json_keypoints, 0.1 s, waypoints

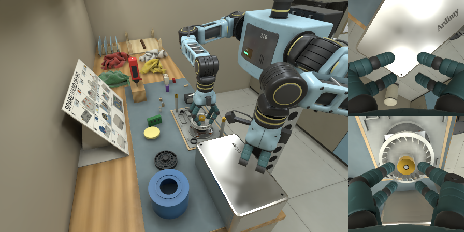R 392 125 958, 2 9 -100, -100 10 -1, 35, tips 18 -25 131, 19 26 131, -19 23 130, -19 -23 130. L 382 414 1044, 0 -1 -100, -74 -67 0, 28, tips 19 22 110, 19 -22 109, -19 -22 109, -19 22 109. Base. Camera 655 659 1440, -20 -76 -62, -96 28 -3
{"right": {"points": [390.0, 113.4, 1077.0, 419.2, 122.0, 957.7, 364.7, 127.2, 957.3], "thumb": [18.2, -25.0, 130.6], "index": [18.6, 25.9, 131.0], "middle": [-18.6, 23.4, 130.2], "ring": [-18.6, -23.2, 130.3]}, "left": {"points": [382.3, 415.1, 1163.5, 364.5, 398.4, 1043.6, 400.2, 430.5, 1043.4], "thumb": [18.5, 21.9, 109.5], "index": [18.6, -22.3, 109.3], "middle": [-18.6, -21.8, 108.6], "ring": [-18.6, 21.7, 108.6]}, "base": [0.0, 0.0, 0.000]}

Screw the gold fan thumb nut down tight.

{"right": {"points": [389.3, 113.6, 1077.2, 418.3, 122.5, 957.9, 363.9, 127.2, 957.6], "thumb": [19.0, -25.0, 131.4], "index": [18.6, 25.5, 130.9], "middle": [-18.6, 25.2, 130.9], "ring": [-18.6, -24.6, 131.2]}, "left": {"points": [381.8, 415.0, 1164.4, 364.1, 398.3, 1044.5, 399.6, 430.3, 1044.3], "thumb": [18.5, 22.7, 109.4], "index": [18.6, -22.7, 109.2], "middle": [-18.6, -21.9, 108.5], "ring": [-18.6, 21.8, 108.5]}, "base": [0.3, -0.8, -0.001]}
